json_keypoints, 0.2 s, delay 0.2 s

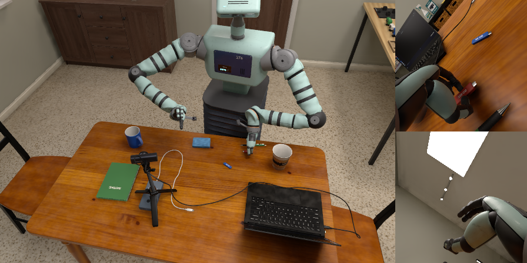R 501 -100 332, 90 44 1, -1 1 100, 48, tips 12 9 104, 18 69 105, 3 70 106. L 282 163 7, 0 0 -100, -96 -27 0, 5, tips 15 -26 90, 16 -50 92, 5 -37 55. Base. Camera 1311 330 1151, -66 -29 -69, -37 93 -4
{"right": {"points": [393.1, -152.9, 331.2, 501.0, -99.9, 298.1, 500.1, -99.1, 366.3], "thumb": [12.5, 8.8, 104.2], "index": [17.7, 69.5, 105.2], "middle": [3.4, 69.7, 105.6]}, "left": {"points": [282.0, 162.3, 126.9, 270.6, 159.3, 6.8, 294.3, 165.8, 6.9], "thumb": [15.0, -26.2, 90.5], "index": [15.7, -49.7, 91.6], "middle": [5.3, -36.9, 54.7]}, "base": [0.0, 0.0, 0.000]}

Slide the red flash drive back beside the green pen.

{"right": {"points": [393.0, -152.9, 331.3, 500.9, -99.9, 297.9, 500.0, -99.1, 366.4], "thumb": [12.5, 8.6, 104.2], "index": [17.7, 69.9, 105.1], "middle": [3.5, 69.9, 105.6]}, "left": {"points": [281.8, 162.3, 131.3, 272.6, 160.0, 11.3, 291.9, 165.3, 11.4], "thumb": [15.4, -29.6, 89.3], "index": [16.2, -46.2, 90.1], "middle": [5.3, -36.9, 54.6]}, "base": [0.0, 0.2, 0.000]}
